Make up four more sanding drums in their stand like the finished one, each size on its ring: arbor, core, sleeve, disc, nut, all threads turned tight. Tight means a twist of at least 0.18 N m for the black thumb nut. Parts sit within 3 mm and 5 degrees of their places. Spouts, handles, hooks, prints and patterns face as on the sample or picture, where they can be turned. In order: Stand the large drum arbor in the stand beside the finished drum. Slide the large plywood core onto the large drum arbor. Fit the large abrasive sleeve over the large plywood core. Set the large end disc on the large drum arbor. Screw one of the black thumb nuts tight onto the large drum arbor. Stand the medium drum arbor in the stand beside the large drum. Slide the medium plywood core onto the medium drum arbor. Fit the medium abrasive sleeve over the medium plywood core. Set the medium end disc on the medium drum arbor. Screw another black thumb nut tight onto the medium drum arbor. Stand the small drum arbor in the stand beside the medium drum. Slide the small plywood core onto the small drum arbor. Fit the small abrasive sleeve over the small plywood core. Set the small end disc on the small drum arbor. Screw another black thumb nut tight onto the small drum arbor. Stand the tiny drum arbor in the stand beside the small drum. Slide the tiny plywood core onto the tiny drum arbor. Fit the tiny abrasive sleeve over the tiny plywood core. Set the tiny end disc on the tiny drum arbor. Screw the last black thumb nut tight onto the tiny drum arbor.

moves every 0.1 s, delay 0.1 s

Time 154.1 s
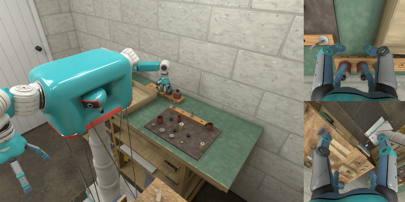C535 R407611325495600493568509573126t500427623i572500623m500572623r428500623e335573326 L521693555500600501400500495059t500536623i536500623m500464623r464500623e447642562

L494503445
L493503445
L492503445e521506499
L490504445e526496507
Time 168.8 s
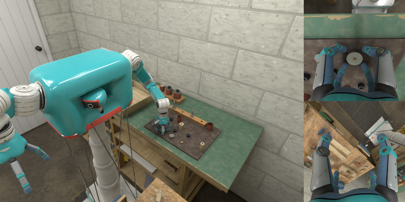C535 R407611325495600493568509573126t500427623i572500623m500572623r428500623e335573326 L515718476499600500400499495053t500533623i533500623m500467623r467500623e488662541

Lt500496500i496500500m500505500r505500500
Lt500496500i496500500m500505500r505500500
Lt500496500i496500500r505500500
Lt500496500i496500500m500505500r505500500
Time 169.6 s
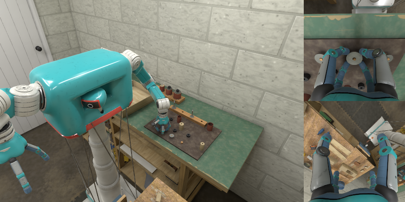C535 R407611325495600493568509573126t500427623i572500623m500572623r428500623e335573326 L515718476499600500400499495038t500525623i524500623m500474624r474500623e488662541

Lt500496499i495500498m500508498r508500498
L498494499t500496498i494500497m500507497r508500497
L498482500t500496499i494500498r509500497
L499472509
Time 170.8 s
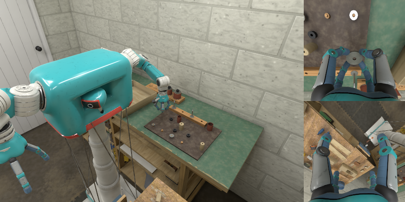C535 R407611325495600493568509573126t500427623i572500623m500572623r428500623e335573325 L516697511499600500400499495034t500524623i524500622m500477623r477500623e476635566

L501495552i494500498m501506498r507500497e461476512
L501495552t500496498m501506498e457497502
L500495552e459512494
L501496552e468517491
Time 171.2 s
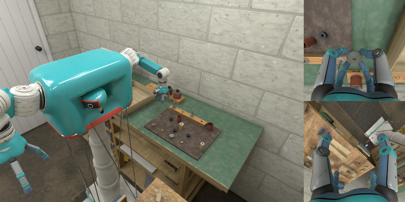C535 R407611325495600493568509573126t500427623i572500623m500572623r428500623e335573325 L517695535499600500400499495034t500524623i524500623m500476623r477500623e459625572

L501496552e478520489
L501495552i493501498m501506498r507501498e488523488
L502494551i493501498m502507498r507501498e497525488
L501495551500500499500t500495498i492501497m502508497r508501497e506517494
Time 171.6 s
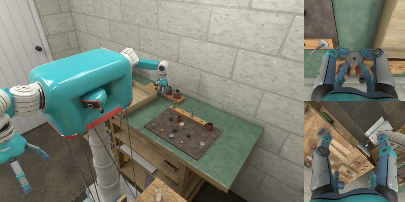C535 R407611325495600493568509573126t500427623i572500623m500572623r428500623e335573325 L518692559499600500400499494034t500524622i524500623m500476623r477500623e445632567

L501496551t500494498i491501497m502509497r510501497e513505501
L502497552t500496499i493501498m502506498r507501498e520505502
L502498551i493501498m502506498r507501498e525504504
L501503547t500495498i492501497m502507497r508501497
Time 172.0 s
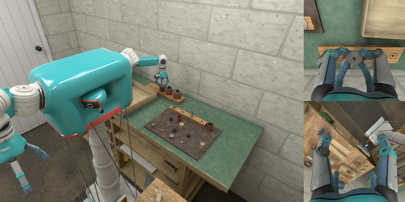C535 R407611325495600493568509573126t500427623i572500623m500572623r428500623e335573326 L518691582500600499400500494034t500524623i524500623m500477623r477500623e444636565

L501507541i491501497m502508497r509501497
L500510529t500494498i490501496m502509497r510501496
L499512515i490501496m502509497r510501496
L499511505t500495498i492501497m502507497r508501497
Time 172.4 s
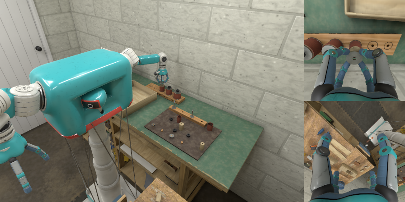C535 R407611326495600493568509573126t500427623i572500623m500572623r428500623e335573326 L519694598500600499400500494034t500524623i524500623m500477623r477500623e450635567

L499507500501500500500t500496499i493501498m502505498r506501498
L499504498i493501498m502505498r506501498
L499503497i493501498m502506499r506501498
Li493501497m502506498r506501497
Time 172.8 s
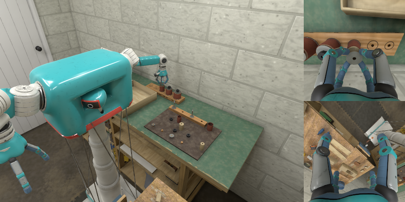C535 R407611325495600493568509573126t500427623i572500623m500572623r428500623e335573326 L519697599500600500400500494034t500524623i524500623m500476623r477500623e451636566

Li493501497m502506498r506501498
Li493501497m502506498r506501498
Li493501498m502506498r506501498
Li493501498m502505498r507501498
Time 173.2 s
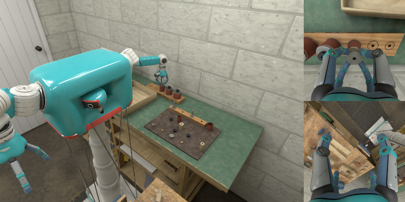C535 R407611325495600493568509573126t500427623i572500623m500572623r428500623e335573326 L519697599500600500400500494034t500524623i524500622m500476623r476500623e451636566

Li493501498m502505498r507501498
Li493501498m503505498r506501498
Li493501498m503506498r506501498
Li493501497m503506498r506501498
Li493501497m503506498r506501498
L499501498i493501497m503505498r506501498
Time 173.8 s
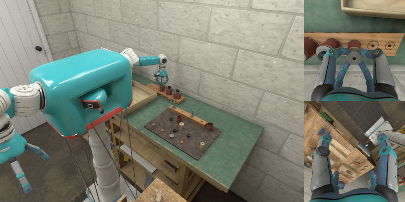C535 R407611325495600493568509573126t500427623i572500623m500572623r428500623e335573326 L519697599500600500400500494034t500524623i524500623m500476623r476500623e451636566

L500502498t500495498i493501498m503505498r506501498
L499503498i493501498m503505498r506501498
L499503498i493501498m503505498r506501498
L499503498i493501497m503506498r506501497
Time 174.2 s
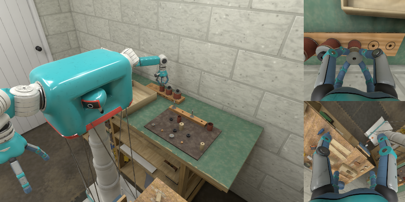C535 R407611325495600493568509573126t500427623i572500623m500572623r428500623e335573326 L519698599500600500400500494034t500524623i524500623m500476623r476500623e451636566

L499503498i493501497m503506498r507501497
Li493501498m503506499r507501498
L498502498i493501498m503506498r506501498
Li493501498m503506498r506501498
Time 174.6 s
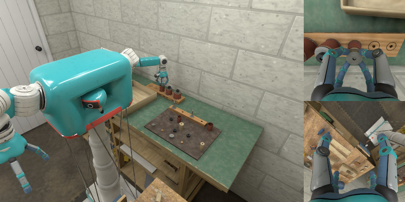C535 R407611325495600493568509573126t500427623i572500623m500572623r428500623e335573326 L519699599500600500400500494034t500523623i524500622m500476623r476500623e451637566

Li493501498m503506498r507501498
Li493501498m503506498r507501498
Li493501498m503506498r507501498
L499501499i493501498m503506498r507501498
L499504499i493501498m503506498r506501498
L499505498i493501497m503506498r506501497
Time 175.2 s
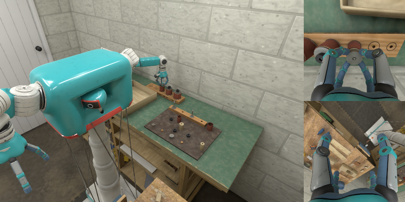C535 R407611325495600493568509573126t500427623i572500623m500572623r428500623e335573326 L519700599500600500400500494034t500523623i524500623m500476623r477500623e451637566

L498504498i493501497m503506498r507501497
L498502498i493501498m503506498r507501498
Li494501498m503506498r506501498
L499501498i493501498m503506498r507501498
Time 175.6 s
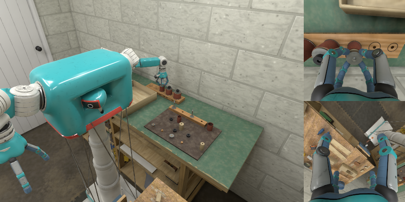C535 R407611325495600493568509573126t500427623i572500623m500572623r428500623e335573326 L519701599500600500400500494034t500523623i524500623m500476623r476500623e451638566

Li494501498m503506498r507501498
Li495501499m503506498r507501498
Li495501499m503506498r507501498
Lt500498499i498501499m501503499r503501499
L499500498t500499500i499500500m500501500r500500499
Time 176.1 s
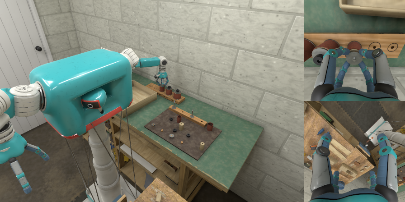C535 R407611325495600493568509573126t500427623i572500623m500572623r428500623e335573326 L519701599500600500400500494034t500523623i524500623m500476623r476500623e452638566

Lt500501500i501500500m500498500r498500500
Lt500503500i503500500m500497500r497500500
L499494497t500504500i504500500m500496500r496500500
L499484495t500505500i505500500m500495500r495500500
